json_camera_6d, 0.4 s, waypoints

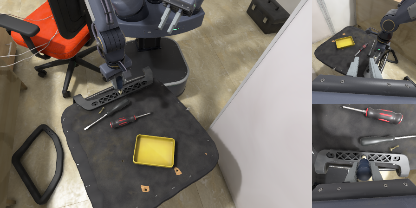R -153 -86 789, -6 52 85, -78 51 -36, 30. L 34 -269 674, -47 88 12, -84 -48 23, 26. Camera 1275, 6 -51 -86
{"right": {"position": [-0.153, -0.086, 0.789], "rotation": [0.623, 0.688, -0.371, -0.779, 0.509, -0.365], "gripper": 0.030}, "left": {"position": [0.034, -0.269, 0.674], "rotation": [-0.260, -0.010, -0.966, -0.845, -0.482, 0.232], "gripper": 0.026}}

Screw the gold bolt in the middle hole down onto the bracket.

{"right": {"position": [-0.154, -0.085, 0.793], "rotation": [-0.251, 0.825, -0.506, -0.966, -0.245, 0.079], "gripper": 0.000}, "left": {"position": [0.035, -0.269, 0.674], "rotation": [-0.263, -0.016, -0.965, -0.843, -0.482, 0.238], "gripper": 0.026}}
